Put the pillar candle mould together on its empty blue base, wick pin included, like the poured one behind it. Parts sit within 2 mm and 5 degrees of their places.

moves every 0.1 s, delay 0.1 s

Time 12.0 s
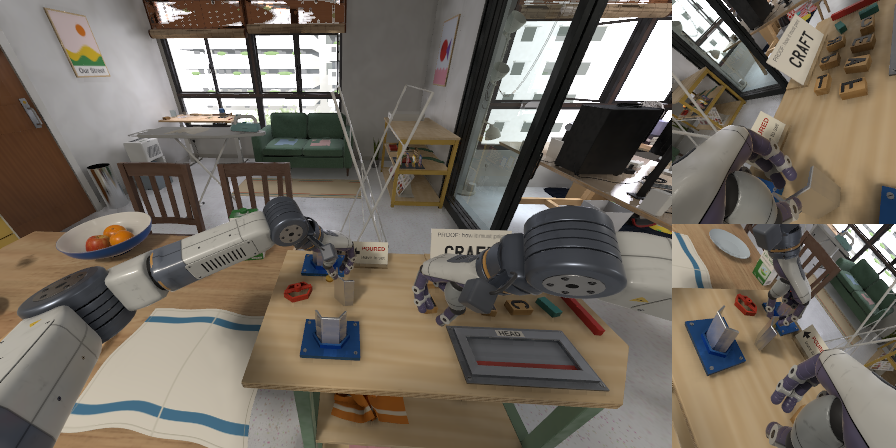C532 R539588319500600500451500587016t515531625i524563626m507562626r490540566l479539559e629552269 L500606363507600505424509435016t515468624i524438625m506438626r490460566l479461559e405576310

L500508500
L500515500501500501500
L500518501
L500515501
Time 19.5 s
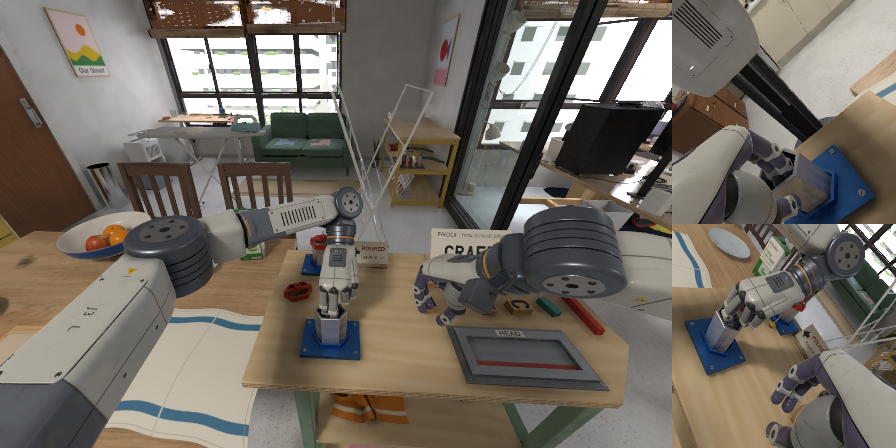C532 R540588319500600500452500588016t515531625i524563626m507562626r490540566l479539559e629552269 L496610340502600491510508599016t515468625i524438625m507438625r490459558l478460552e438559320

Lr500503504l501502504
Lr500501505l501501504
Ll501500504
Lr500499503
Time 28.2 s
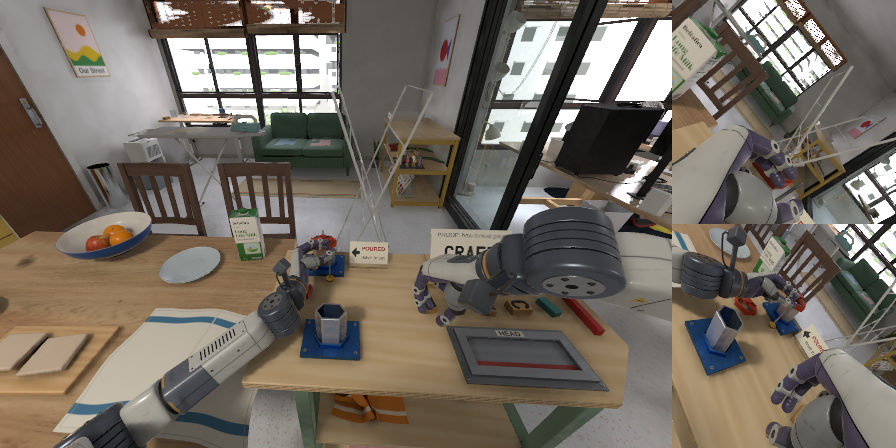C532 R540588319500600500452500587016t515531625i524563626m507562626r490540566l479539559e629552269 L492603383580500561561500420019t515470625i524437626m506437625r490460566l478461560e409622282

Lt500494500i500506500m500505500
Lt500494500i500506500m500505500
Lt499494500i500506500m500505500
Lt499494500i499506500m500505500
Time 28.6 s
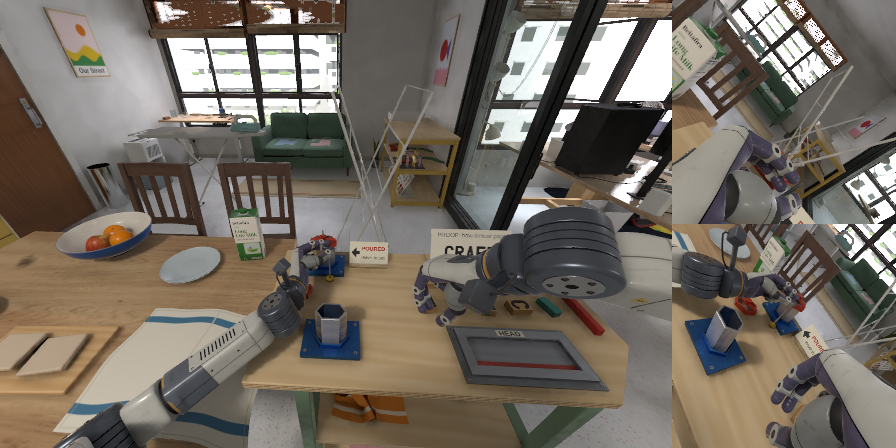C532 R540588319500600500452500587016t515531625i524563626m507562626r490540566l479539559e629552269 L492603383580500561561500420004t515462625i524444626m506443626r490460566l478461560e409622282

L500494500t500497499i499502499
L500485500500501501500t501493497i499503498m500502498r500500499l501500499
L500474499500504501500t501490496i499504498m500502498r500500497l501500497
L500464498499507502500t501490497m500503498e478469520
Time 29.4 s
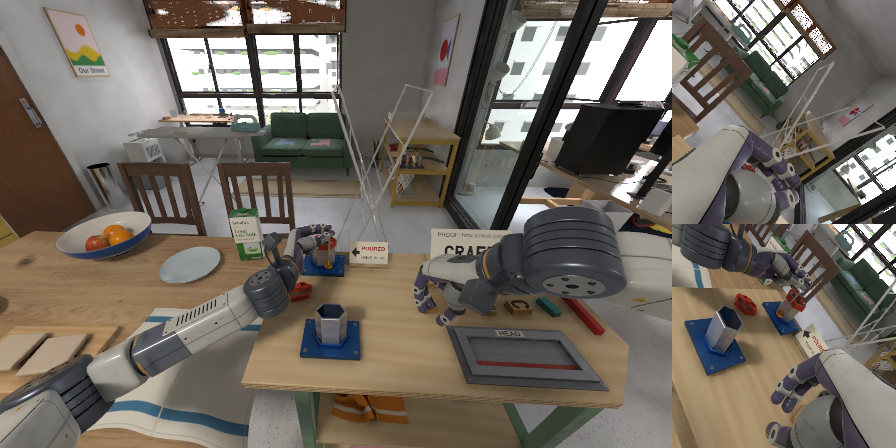C532 R540588319500600500452500588016t515531625i524563626m507562626r490540566l479539559e629552269 L493586377586503551551501414000t515460625i524446626m506445625r490460561l479461556e391591295

L499484456499510501500e472439499
L500484452499510500500e478456492
L501483451500510499500e479469487
L502483452500511499500r500499499l500499499e483479485
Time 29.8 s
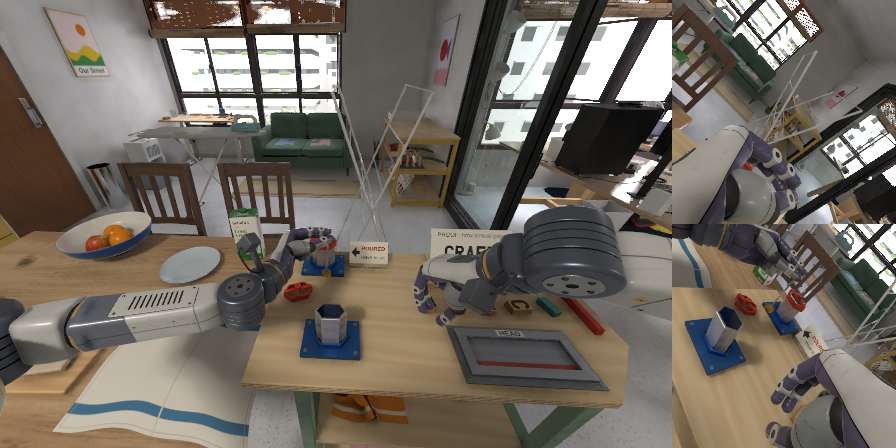C532 R540588319500600500452500587016t515531625i524563626m507562626r490540566l479539559e629552269 L493579358592504539539500408000t515460625i524446626m506445625r490459559l478460554e380571293

L503484453500511499500e484485484
L503488458500510499500e487492485
L502493465501509498500e489497486
L501502478501507498500e493505489
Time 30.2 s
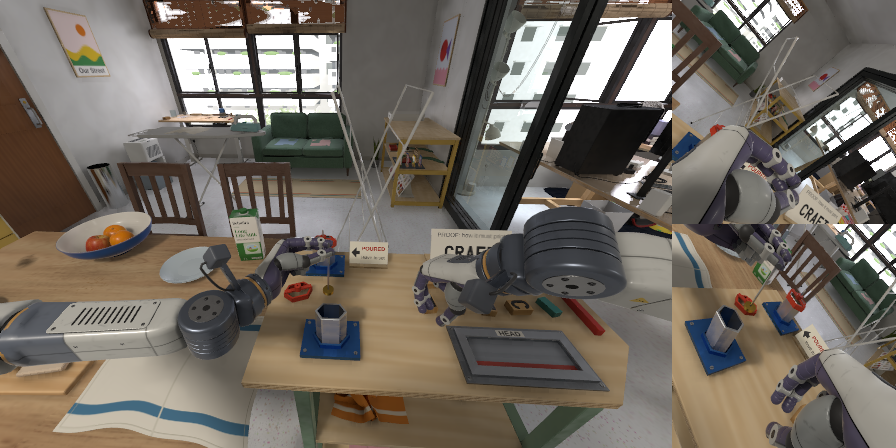C532 R540588319500600500452500587016t515531625i524563626m507562626r490540566l479539559e629552269 L494573339597502526526499403000t515460625i524446626m506445625r490459558l478459553e374567286

L500510490501505499500
L500510497
hold
L500500500500501499500
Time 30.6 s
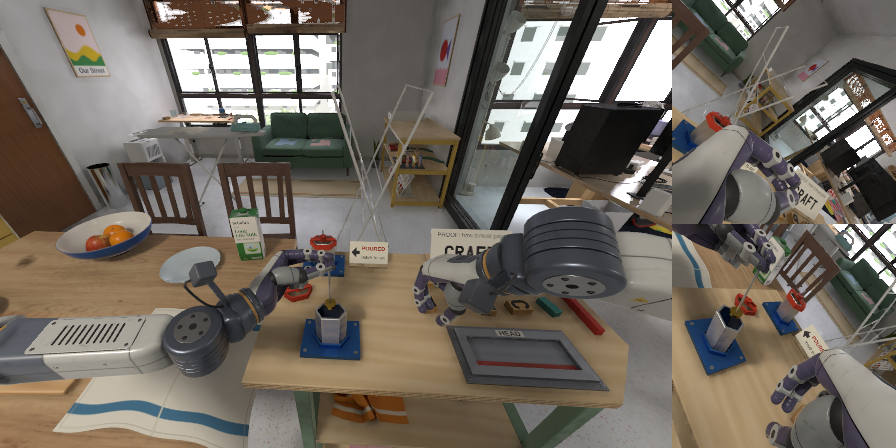C532 R540588319500600500452500587016t515531625i524563626m507562626r490540566l479539559e629552269 L494576335598500520520500402000t515460625i524446626m506445625r490459558l478459553e373570284

hold
L500500500500500500500t502492498m500504498
hold
hold
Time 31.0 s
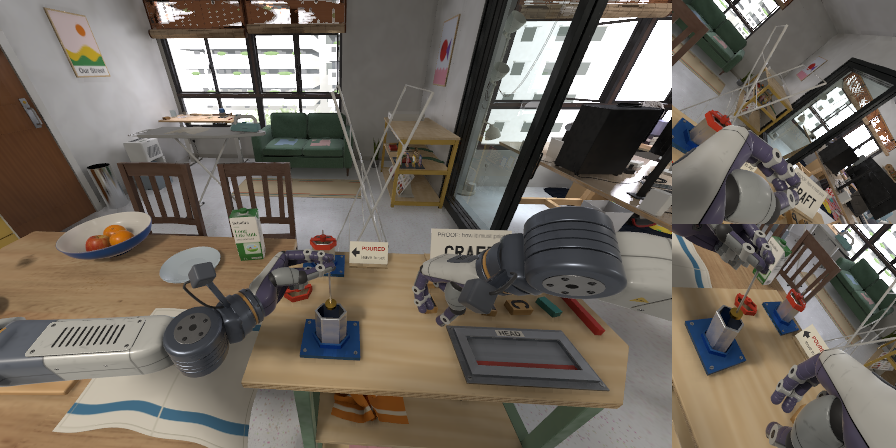C532 R540588319500600500452500587016t515531625i524563626m507562626r490540566l479539559e629552269 L494576335598500520520500402000t515460625i524446626m507445625r490459558l478459553e373570284

L500508497
L500517494
L500527495
L500533498
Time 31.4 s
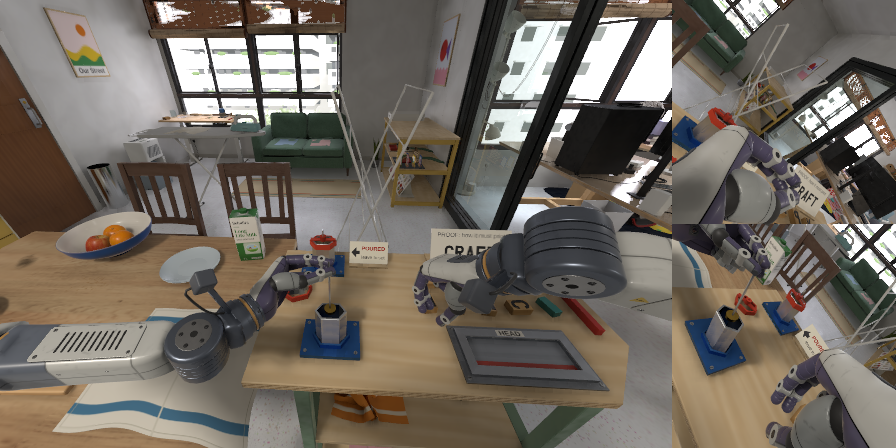C532 R540588319500600500452500587016t515531625i524563626m507562626r490540566l479539559e629552269 L494580333598500520520500402000t515460625i524446626m507445625r490459558l478459553e373574283

L500536500
L500534500
L500528500
L500522500
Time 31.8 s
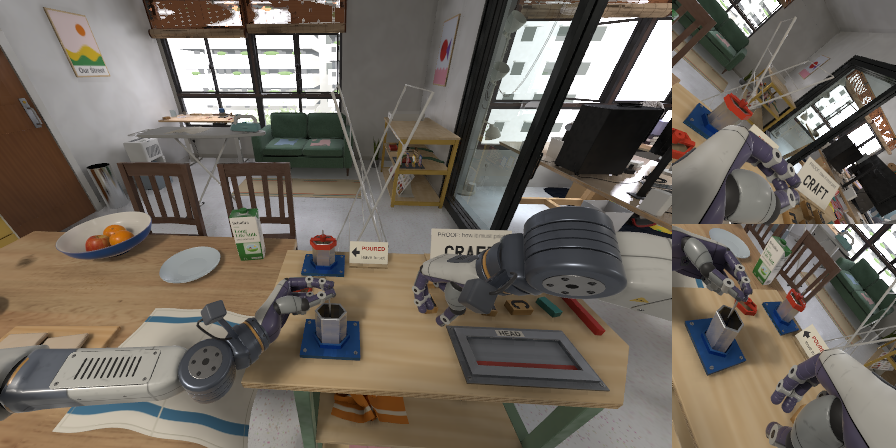C532 R540588319500600500452500587016t515531625i524563626m507562626r490540566l479539559e629552269 L494594333598500520520500402000t515460625i524446626m507445625r490459558l478459553e375582282

L500516500
L500513500
L501509502
L502508504e504501505
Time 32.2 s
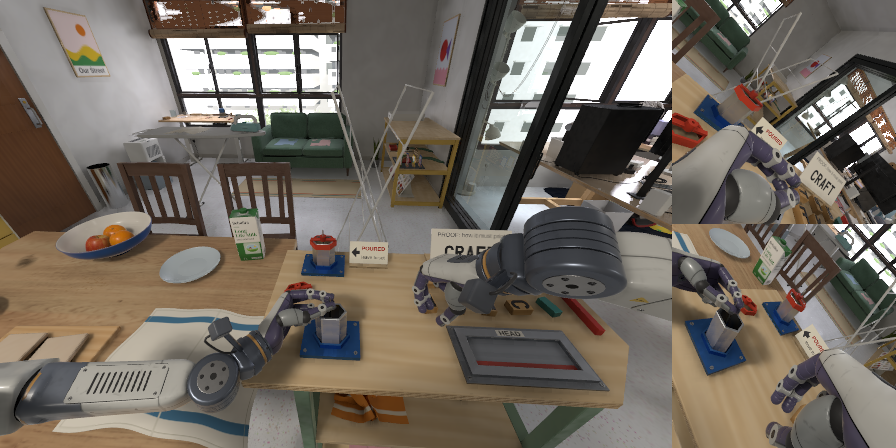C532 R540588319500600500452500587016t515531625i524563626m507562626r490540566l479539559e629552269 L494600333598500520520500402000t516460625i524446626m507445625r490459558l478459553e376585282

L502506504i499504498
Lt500495498
hold
hold
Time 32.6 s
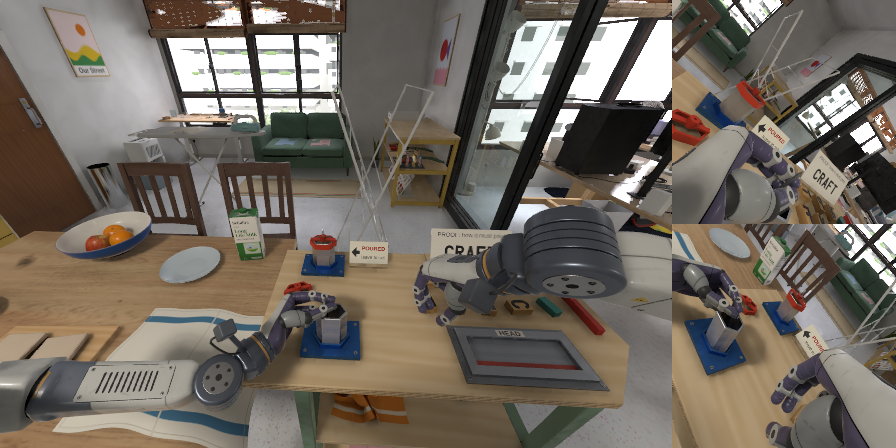C532 R540588319500600500452500588016t515531625i524563626m507562626r490540566l479539559e629552269 L495602334598500520520500402000t516456624i524448625m506448624r490459558l478459553e376585283

R493503507t500489500i500511500m500512500 Lt500497498i499502499m500501500l501501500
R486507516500501500500t500477500i500523500m500524500 Lt499503500i500497500m500496501r500500502l500500502
R479512525500502500500 Lt499510500i500491500m500491501r500501506l501502505
R475514530500502500500 L498499500t499512501i500490500m500490501r500501506l500501503
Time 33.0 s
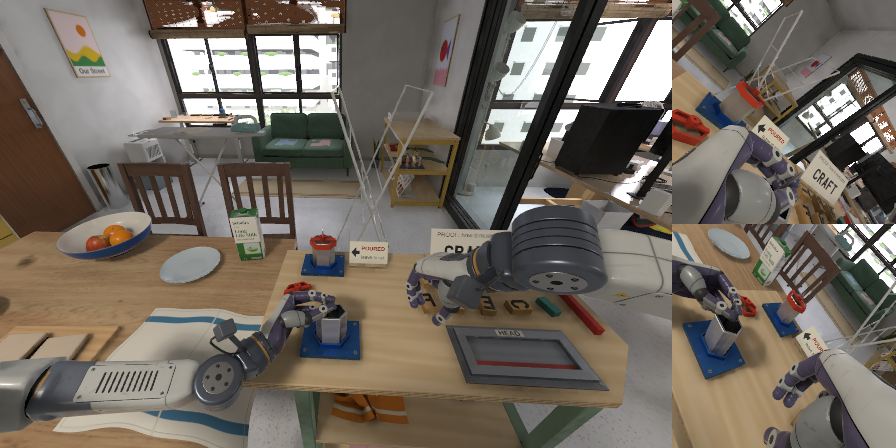C532 R536589323500600500452500588047t515516625i524578626m507579626r490540566l479539559e625552276 L495602334598500520520500402000t515458624i524446625m506446625r490459559l478459554e376585283

R471515534500503500500 L490495498r500501505l500501502
R469516537500503500500 L481490496l500500502
R466517539500503500500 L471486496500501500500r500500502
R466518540501503500500 L463484496m500499500
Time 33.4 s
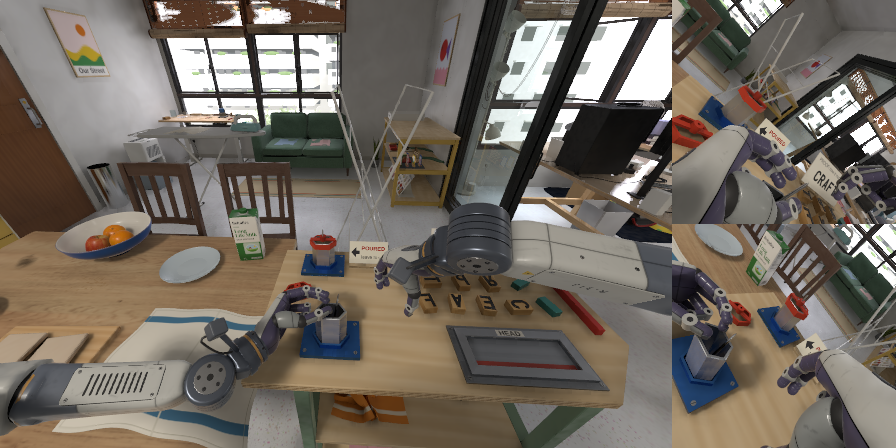C532 R524596338500600500456501590063t515508624i524585626m507586626r490540566l479539559e612555291 L489600333598500520520500402017t515469625i524437625m506437625r490460566l478460558e371580276

R465518539501503501500 L455482496500502500500l500500501
R464518537501503501500 L450481496500503500500
R461518534501503500500 L447480497500503500500
R458518531501503500500 L447480497500503500500
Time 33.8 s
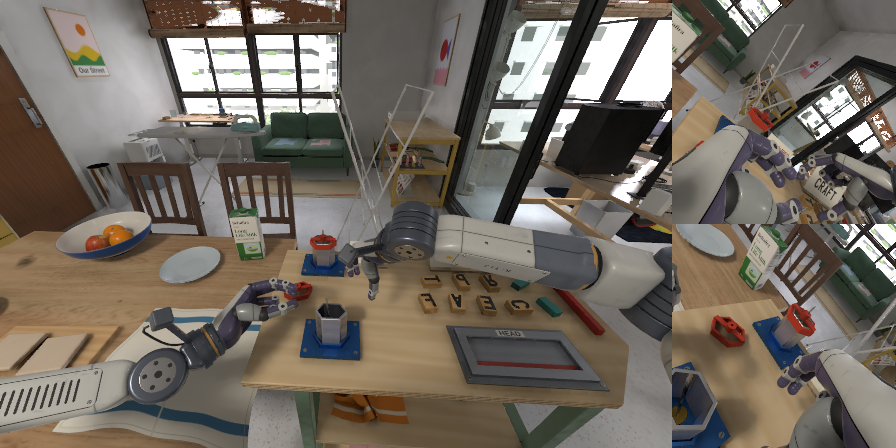C532 R509604353500600500459500591063t515508624i524585626m507586626r490540566l479539559e595559303 L470592332599500517517500401018t515469625i524437625m506436625r490460566l478460559e360568256

R456517526501503500500 L449480497500503499500
R457516520501503500500 L452482497
R456515517501503500500 L458484497500502500500
R455516516500503500500 L463485497500503500500
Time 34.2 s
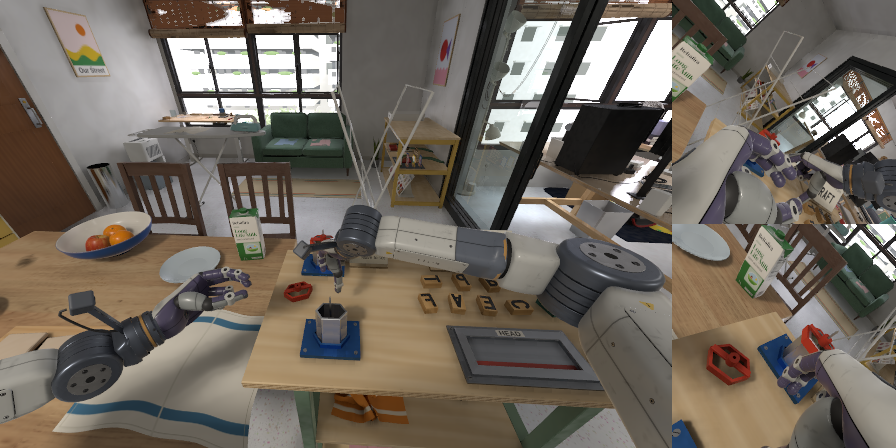C532 R491611363500600500463500593063t515508624i524585626m507586626r490540566l479539559e575562311 L449584330599500514514500401018t515469625i524437625m506436625r490460566l478460559e357557239

R459515514500503500500 L471489497
R465513512501503501500 L478493498
R476511509501502501500 L489495499
R486511505 L497497500500501500500
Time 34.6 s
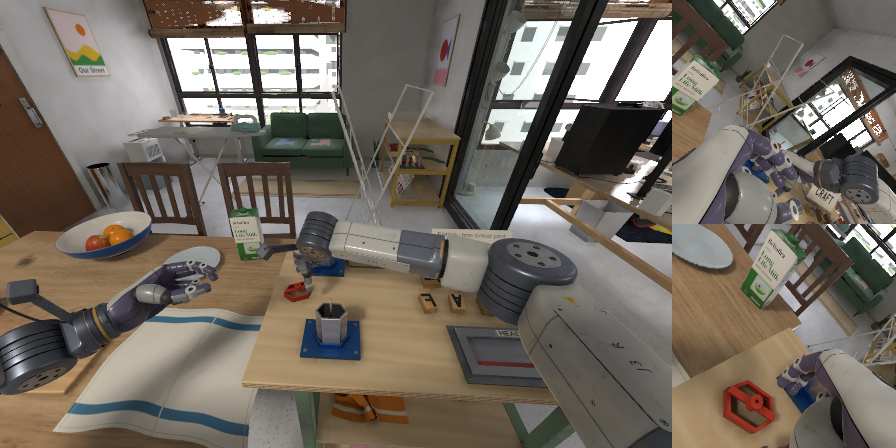C532 R475617369500600500467500594063t515508624i524585626m507586626r490540566l479539559e559565313 L438580329599500512512500401018t515469625i524437625m506436625r490460566l478460559e358552233

R494508503
hold
L500500500
R500500499
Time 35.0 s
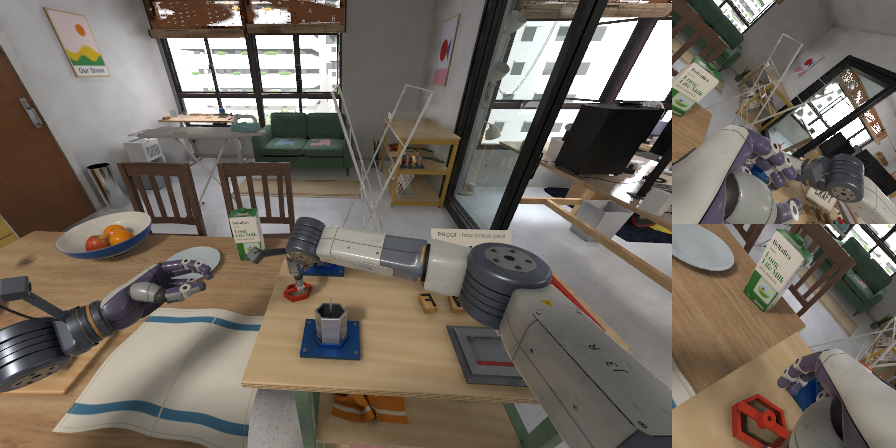C532 R472619370500600500467500595063t515508624i524585626m507586626r490540566l479539559e557566313 L438580329599500511511500401018t515469625i524437625m506436625r490460566l478460559e357552233

hold
R500505500500501500500
R500511500
R500516499
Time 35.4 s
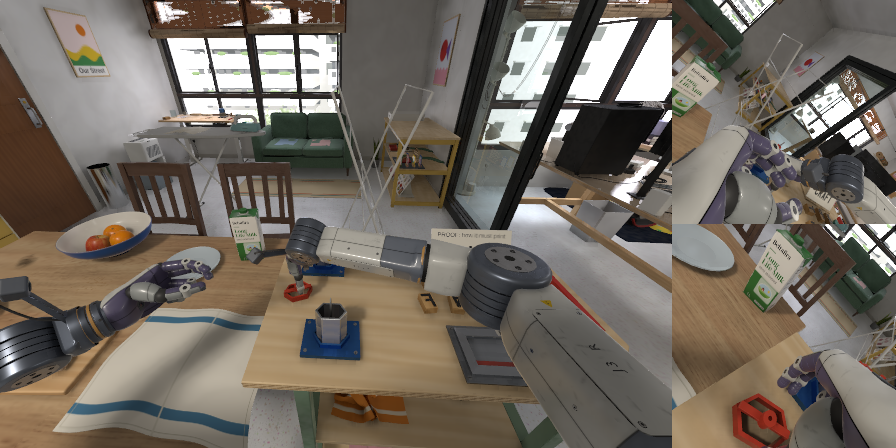C532 R472620370500600500468500595063t515508624i524585626m507586626r490540566l479539559e557567313 L438580329599500511511500401018t515469625i524437625m506436625r490460566l478460559e357552233

R500517499
R500515499
R500513500
R500509500
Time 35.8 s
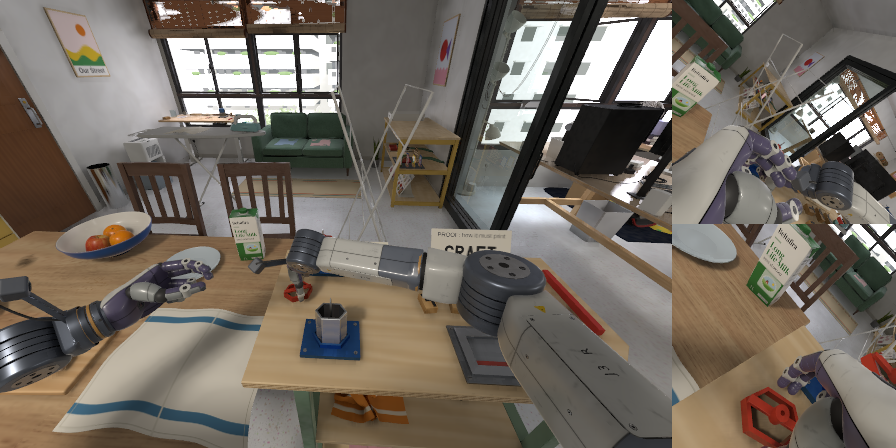C532 R472627370500600500468500595063t515508624i524585626m507586626r490540566l479539559e556570313 L438580329599500511511500401018t515469625i524437625m506436625r490460566l478460559e357552233

hold
hold
hold
Rt500505500i500496500m500495500
hold
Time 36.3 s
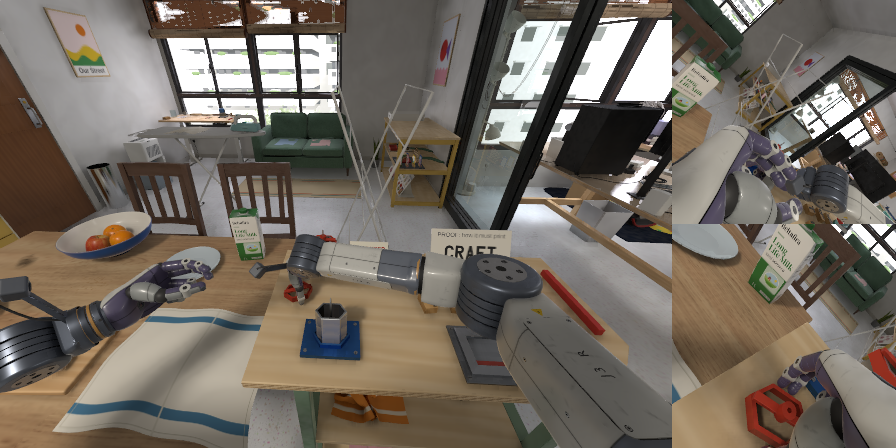C532 R472629370500600500468500595061t515509625i524585626m507585626r490540566l479539559e556571313 L438580329599500511511500401018t515469625i524437625m506436625r490460566l478460559e357552233

Rt500505500i500496500m500495500
Rt500504500i500495500m500494500
Rt500504500i500495500m500494500
Rt500504500i500495500m500494500
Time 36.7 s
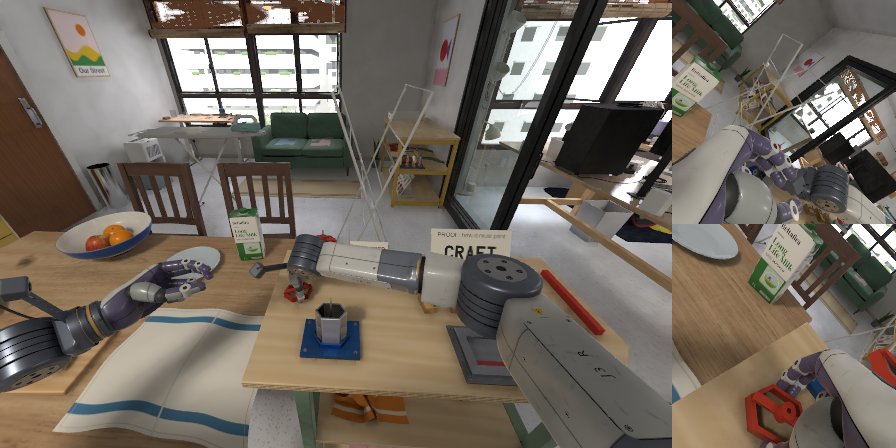C532 R472628370500600500468500595050t515513625i524579626m507578626r490540566l479539559e556571313 L438580329599500511511500401018t515469625i524437625m506436625r490460566l478460559e357552233

Rt500499500i500498500m500500499
Rt500506499i500498499m500497498
Rt501513498i499495499m499494498r500500497l500501498
Rt501519497i499492499m499491498l501500497
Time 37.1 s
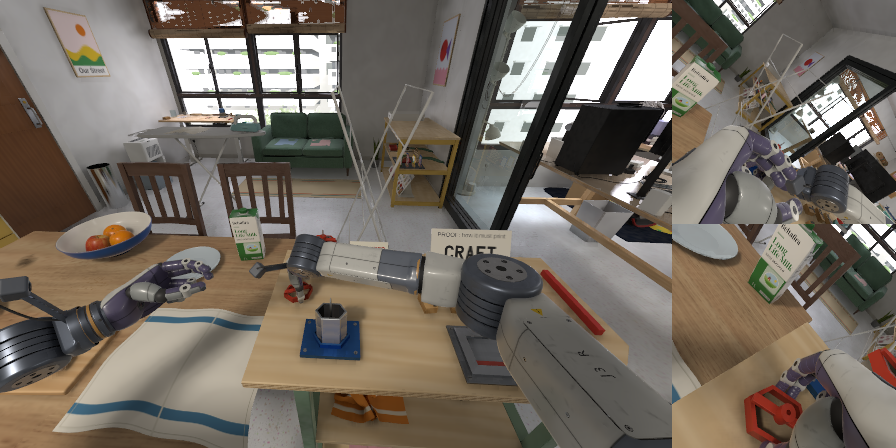C532 R472628370500600500468500595048t515514624i524577625m506577625r490540565l479539559e556571313 L438580329599500511511500401018t515469625i524437625m506436625r490460566l478460559e357552233

R500496500r500500497l501500497
R500487500500501500500t501518497i500490499m500490498r500500497l501500497
R501476500500502500500
R501466499500504499500r500500497l500500498
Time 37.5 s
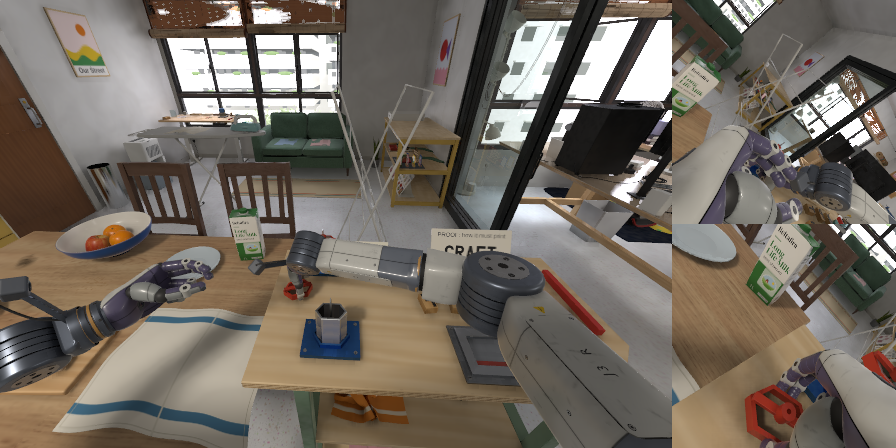C532 R472624370500600500469500595047t515515624i524577625m506577625r490540561l479539555e557568313 L438580329599500511511500401018t515469625i524437625m506436625r490460566l478460559e358552233

R504460494500506500500i499491499r500500497l500500498
R509458483500508500500
R518460474500509500500r500501498l500501498
R522464467500508500500
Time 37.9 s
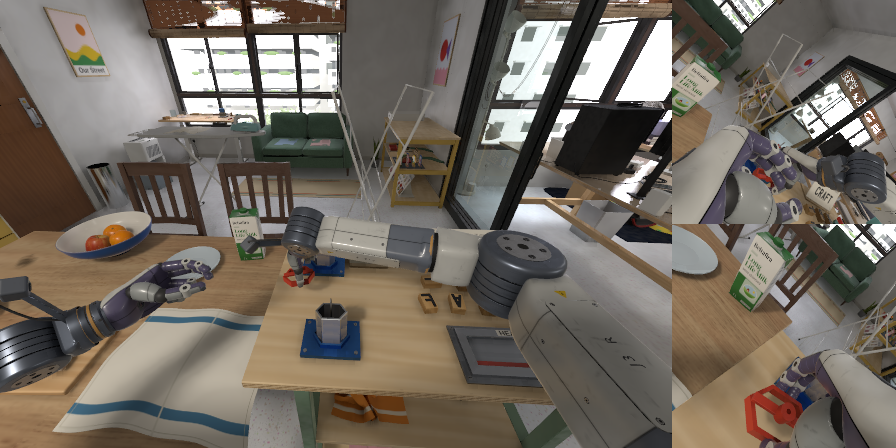C532 R476607364500600501480499598047t515515624i524577626m506577625r490540558l479539553e561558313 L438580329599500511511500401018t515469625i524437625m506436625r490460566l478460559e358552233

R525468463499508500500
R525469462499508500500r499501499l500501499
R525470463499508499500
R525471463499508499500
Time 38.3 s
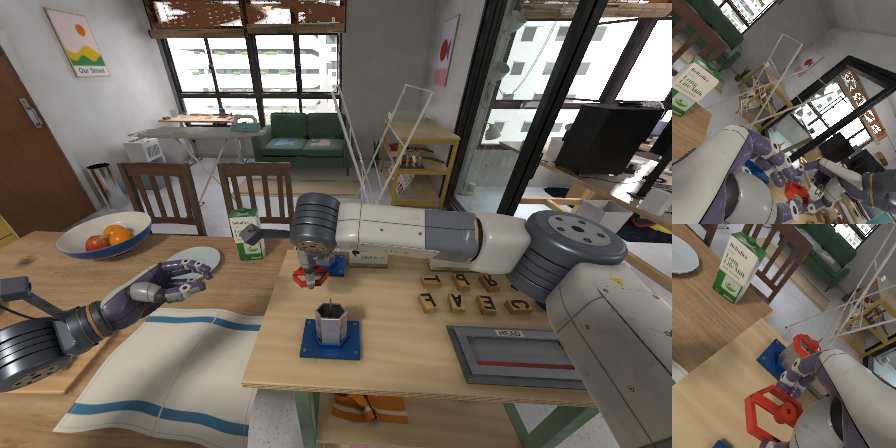C532 R486594348500600501491499600047t515515624i524577626m506577625r490542557l478541551e572550311 L438580329599500511511500401018t515469625i524437625m506436625r490460566l478460559e357552233

R523477466499507500500t500518497r500501499l500501499
R520488470500508500500
R515501477500508499500
R508511487499506499500
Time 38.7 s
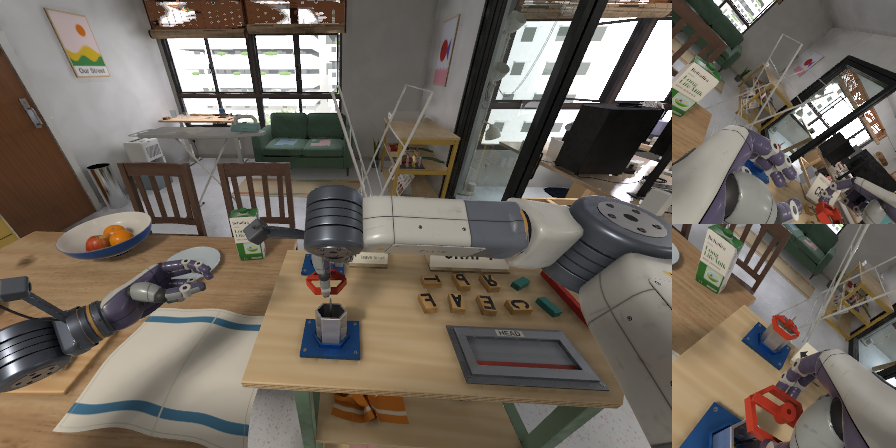C532 R494588336500600502502498600047t515515624i524577626m506577625r490542556l478542551e578546309 L438580329599500511511500401018t515469625i524437625m506436625r490460566l478460559e357552233

R503514496e500509501
R501509500499501500500e501508501
R500503500e499505501
Re498502501
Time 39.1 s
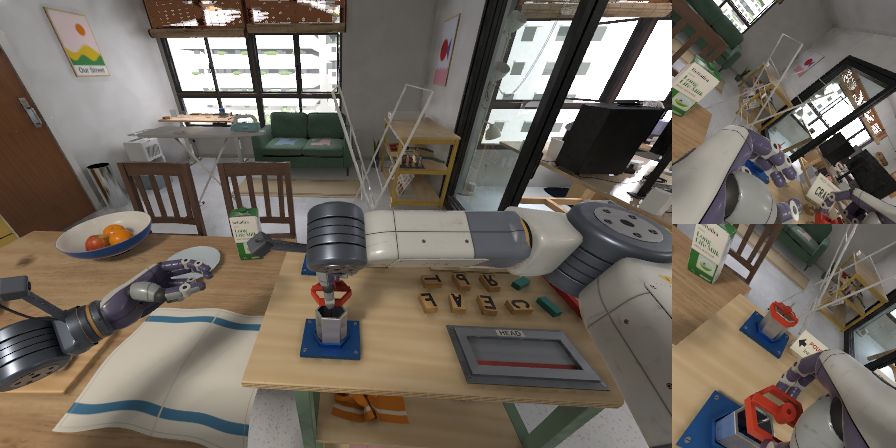C532 R495592335500600500505500600047t515515624i524577626m506577625r490542556l478542551e578549310 L438580329599500511511500401018t515469625i524437625m506436625r490460566l478460559e357552233

hold
hold
R500508501500500501500
R500515501500500502500
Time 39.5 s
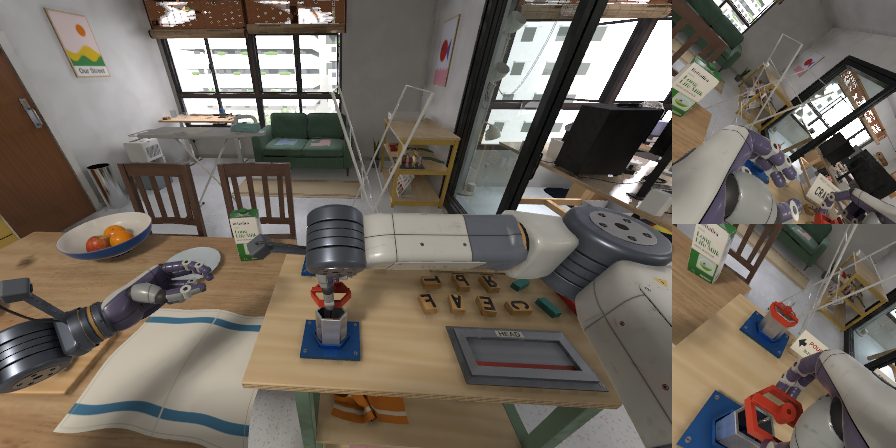C532 R495593335499600500505500600047t515515624i524577626m506577625r490542556l478542551e578550310 L438580329599500511511500401018t515469625i524437625m506436625r490460566l478460559e358552233

R500519500
R500518500
R499517500
R500516500
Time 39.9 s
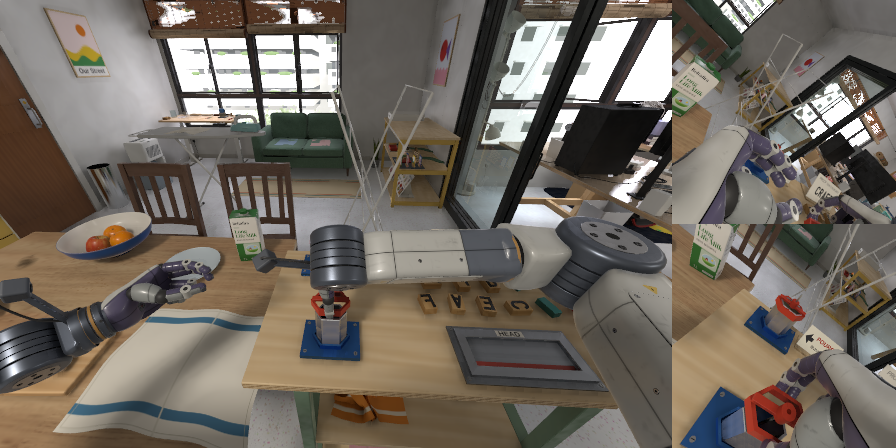C532 R495601335498600500505500600047t515515624i524577626m506577625r490542556l478542551e579554310 L438580329599500511511500401018t515469625i524437625m506436625r490460566l478460559e357552233

R500514500t502518497r500501500
R500513500
R500512500
R500511500
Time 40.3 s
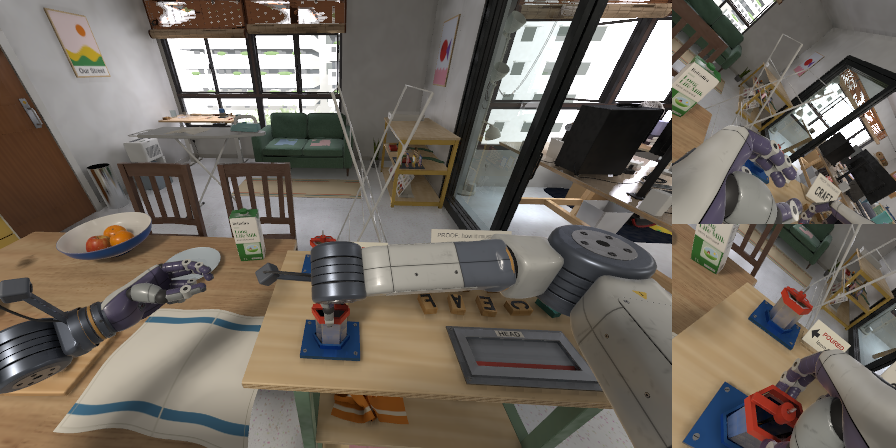C532 R495606335498600500505500600047t515515624i524577626m506577625r490543556l478542551e579557310 L438580329599500511511500401018t515469625i524437625m506436625r490460566l478460559e357552233

R500507500
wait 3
Rt501509499i499495499m500495499
Rt500501500i500500501m500499500
Rt500498500i500502500m500502500
Rt500496500i500504500m500504500
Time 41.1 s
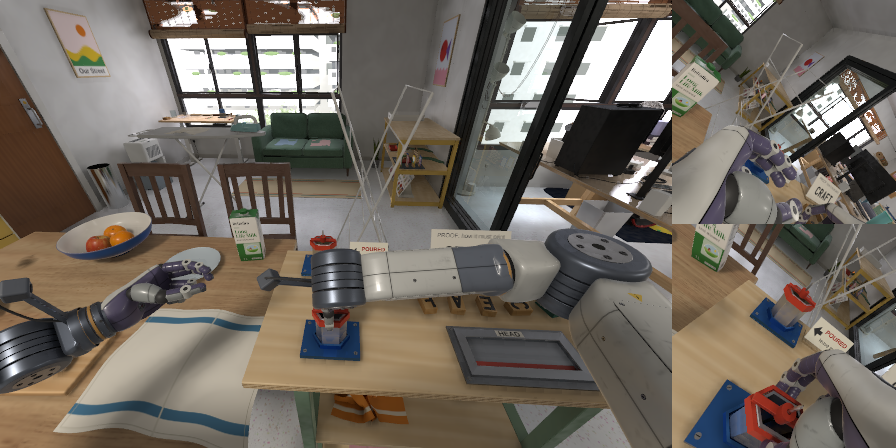C532 R495608335498600500505500600049t515513624i524578626m506577625r490543556l478542551e579558310 L438580329599500511511500401018t515469625i524437625m506436625r490460566l478460559e357552233

Rt500493500i500509499m500509500r500499502l500499501
Rt500495500i500507500r500500504l501498505
Rt500498500i500504500m500504500r500499504l500499504
Rl501498504
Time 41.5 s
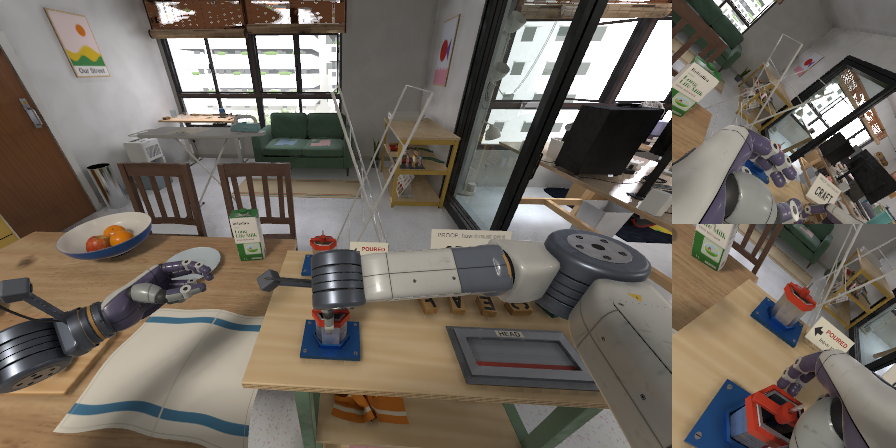C532 R495608335498600500505500600063t515507624i524586626m506586625r490543559l478540554e579558310 L438580329599500511511500401018t515469625i524437625m506436625r490460566l478460559e357552233

Rr500497504l500499504
Rr500498504l501499504
Rr500499504l500501503
R500499500r500500502l501500502
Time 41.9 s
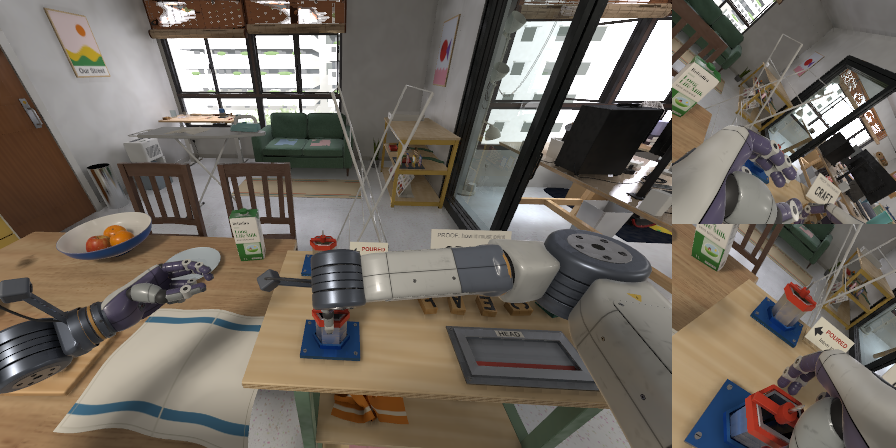C532 R495608335498600500505500600063t515508624i524586626m506586625r490540564l479539558e579558310 L438580329599500511511500401018t515469625i524437625m506436625r490460566l478460559e357552233

R500494500r500500502l500500501
R500485500
R500476500
R500469500500499500500
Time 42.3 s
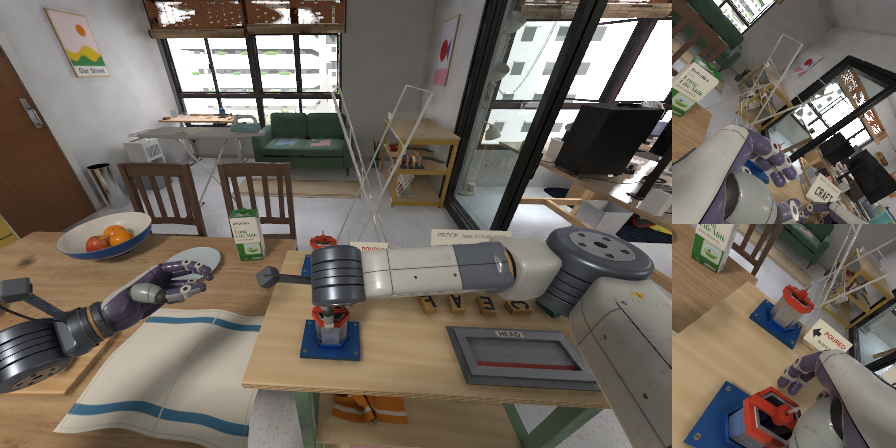C532 R495604335498600500505500600063t515508624i524586626m506586625r490540566l478539560e579555310 L438580329599500511511500401018t515469625i524437625m506436625r490460566l478460559e357552233

R507470497500496500500
R521475493500492500500
R535481488500489499500
R545487484500488499500
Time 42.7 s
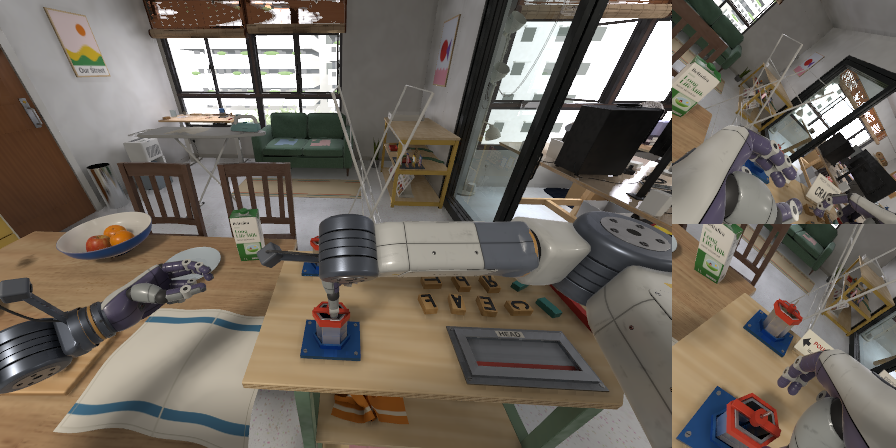C532 R501593333498600500497499600063t515508624i524586626m506586625r490540566l478539560e589550306 L438580329599500511511500401018t515469625i524437625m506436625r490460566l478460559e358552233

R549491483500488499500
R548492483500489500500
R543493485500490499500
R536494487499491499500
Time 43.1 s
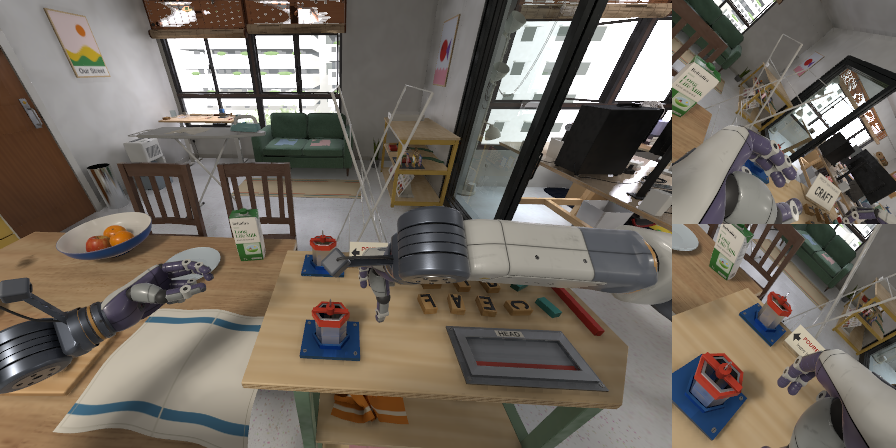C532 R520589326499600501481499598063t515508624i524586626m506586625r490540566l478539560e610550292 L438580329599500511511500401018t515469625i524437625m506436625r490460566l478460559e357552233

R529495490499492499500
R521497492500494500500
R513498495500497500500
R506499498
